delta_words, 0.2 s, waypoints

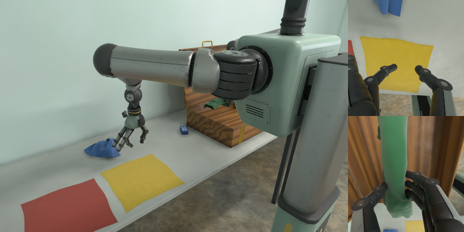R 328 480 1335, -1 100 0, 63 0 -77, 36, tips 0 -50 145, 23 7 148, 0 4 148, -23 2 147. L -167 559 950, 1 100 0, 77 0 64, 39, tips 0 29 145, 23 -102 129, 0 -27 147, -23 -102 129. Base. Camera 684, 1 41 91, 100 -2 0

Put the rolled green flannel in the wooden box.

R right 9 down 18 away 9 ccw 1 close 15t500510500i500494498m500494497r500497499 L right 0 open 1t500499500i500500500m500500500r500500500 B500500500
